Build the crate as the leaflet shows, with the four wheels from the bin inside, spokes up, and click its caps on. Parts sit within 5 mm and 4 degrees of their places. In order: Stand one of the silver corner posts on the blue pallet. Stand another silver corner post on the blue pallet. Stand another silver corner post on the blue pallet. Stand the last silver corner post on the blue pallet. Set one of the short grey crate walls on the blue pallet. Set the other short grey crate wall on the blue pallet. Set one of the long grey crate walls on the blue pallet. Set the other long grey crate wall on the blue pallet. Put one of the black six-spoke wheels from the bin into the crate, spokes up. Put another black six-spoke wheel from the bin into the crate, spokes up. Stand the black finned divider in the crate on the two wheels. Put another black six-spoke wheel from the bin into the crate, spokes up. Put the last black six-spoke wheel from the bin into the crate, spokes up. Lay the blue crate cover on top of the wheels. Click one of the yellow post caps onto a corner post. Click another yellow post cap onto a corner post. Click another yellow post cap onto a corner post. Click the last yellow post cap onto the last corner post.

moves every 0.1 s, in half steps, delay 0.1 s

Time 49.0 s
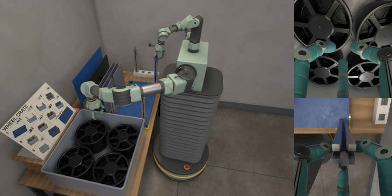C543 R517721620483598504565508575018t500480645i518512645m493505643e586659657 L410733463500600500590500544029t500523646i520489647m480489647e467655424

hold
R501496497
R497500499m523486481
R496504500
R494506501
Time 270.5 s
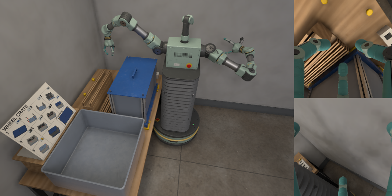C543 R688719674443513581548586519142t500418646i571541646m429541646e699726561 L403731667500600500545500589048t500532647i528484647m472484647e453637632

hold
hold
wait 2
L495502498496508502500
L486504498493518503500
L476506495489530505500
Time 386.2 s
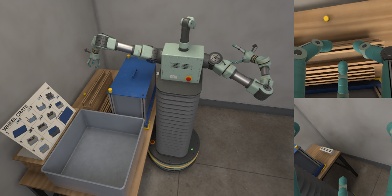C543 R675694593447513583548586517142t500418646i571541646m429541646e682701480 L366732610463593509482483597039t500528646i524486646m476486646e419646550

L389566438506486508500
L394576444506486508500
L408596456503488507500
L423610464502490505500
L443620480
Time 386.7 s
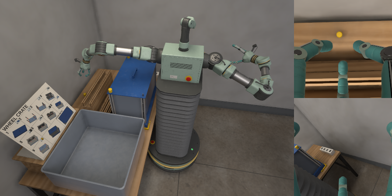C543 R675694593447513583548586517142t500418646i571541646m429541646e682701480 L347747600459591509474479594039t500528646i524486646m476486646e416658552

L458620490
L474598501
L484568503
L490544502501500502500
L494532501e505526541
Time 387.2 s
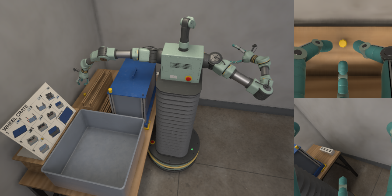C543 R675694593447514583549586517142t500418646i571541646m429541646e682701480 L339769598458590509473478594039t500528646i524486646m476486646e415675564

L496530500e506524548
L496530500e510524552
L494528501
L492528501
L492532501
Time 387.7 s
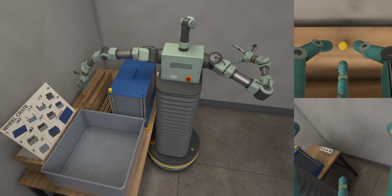C543 R675694593447514583548586517142t500418646i571541646m429541646e682701480 L338776599458590509473478594039t500528646i524486646m476486646e417682576

L492540501
L494540501
hold
L499512498
hold
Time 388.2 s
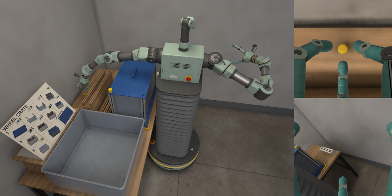C543 R675694593447514583549586517142t500418646i571541646m429541646e682701480 L336783599458590509473478594039t500528646i524486646m476486646e420693582

hold
hold
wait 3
L504496498
hold
hold
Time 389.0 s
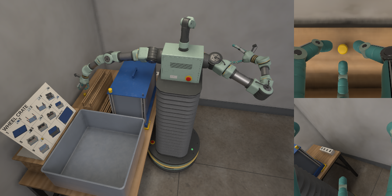C543 R675694593447514583548586517142t500418646i571541646m429541646e682701480 L337783599458590509473478594039t500528646i524486646m476486646e420693582

hold
hold
L505498496
L507496497499500498500
L507496497
hold
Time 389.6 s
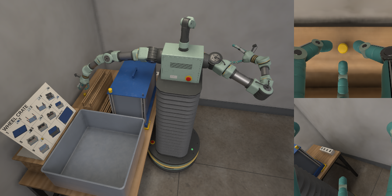C543 R675694593447514583548586517142t500418646i571541646m429541646e682701480 L337783599458590509473478594039t500528646i524486646m476486646e420691582

hold
hold
L502498499
R501508497e500508500 L502506499e498508496
R501524497e500524500 L501522497e498522496
R501542497e500544500 L499542498e499544498
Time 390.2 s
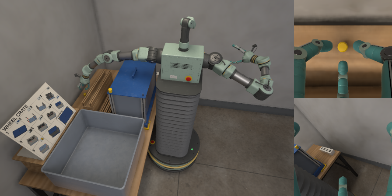C543 R675696593447514583549586517142t500418646i571541646m429541646e682702480 L338784599459591509472479594039t500528646i524486646m476486646e420692582

R501558497e500558500 L499558498e503564501
R501566497e498564501 L500566500e503576503
R501564497e498560501 L499564498e503572501
R501560497e500558500 L499558498e502564499
R501552497e500556500 L501552497e499552498
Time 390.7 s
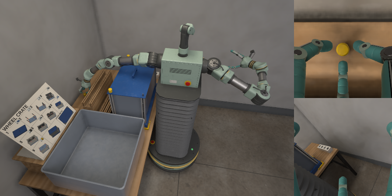C543 R675709593447513583548586517142t500418646i571541646m429541646e682714480 L338798599459591508473479594039t500528646i524486646m476486646e420706582

R501540497e503550501 L502538499e495536498
Re503532501 L502520499e495518498
L499506498
hold
hold
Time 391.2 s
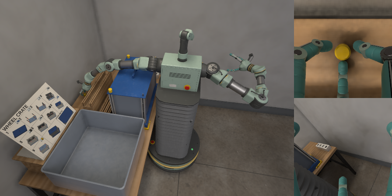C543 R675714593447514583549586517142t500418646i571541646m429541646e682721480 L338803599458591508472479594039t500528646i524486646m476486646e420711582

hold
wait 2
L502502499t500496500i497502500m504502500
L502506499
Lt500496500i497502500m504502500
L500502500t500496500i497502500m504502500
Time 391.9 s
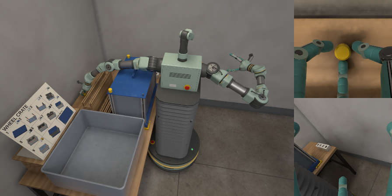C543 R675714593447514583548586517142t500418646i571541646m429541646e682721480 L338804599459591508472479594033t500524646i522487646m479488646e420712582

Lt500496500i497502500m503502500
Li497502500
Lt500496499i495503498m506504498
Lt500485492i481511489m520512488
Lt500476486i470518479m530517478
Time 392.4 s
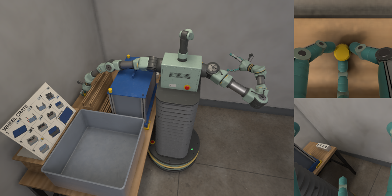C543 R675714593447513583548586517142t500418646i571541646m429541646e682721480 L338804599459591508472479594025t500521646i519489646m483490646e420713582

Lt500477487i472517481m528515480
Lt500479488
Lt500478487i472518480m528515480
R502494499 L501494497
R502484499e500486500 L501482497t500477487i472519479m529516479e499480498
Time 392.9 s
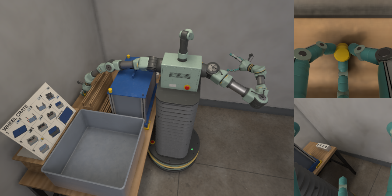C543 R675714593447514583548586517142t500418646i571541646m429541646e682721480 L338804599459591508472479594021t500518645i517489645m484491645e420713582

R501472497e500472500 L501470497i471520479m530516478e499468498
R501466497e500466500 L502462499e500464500
R501474497e498474501 L502472499e500474500
hold
hold
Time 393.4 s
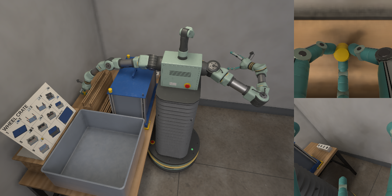C543 R675709593447514583549586517142t500418646i571541646m429541646e682715480 L338799599459591509472479594021t500518645i517489645m485491645e420707582

hold
hold
L501480497498498501500
L505464498
L507452497
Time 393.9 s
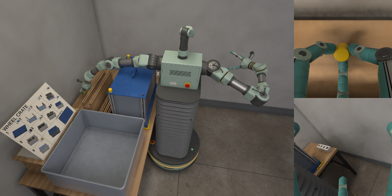C543 R675709593447514584549586517142t500418646i571541646m429541646e682716480 L338798599458591508472479594021t500518645i517489645m485491645e420707582

L513450494502500499500
Re501500502 L513450494i472521479m530515479e482438440
L511446495
L508440499
L507436501
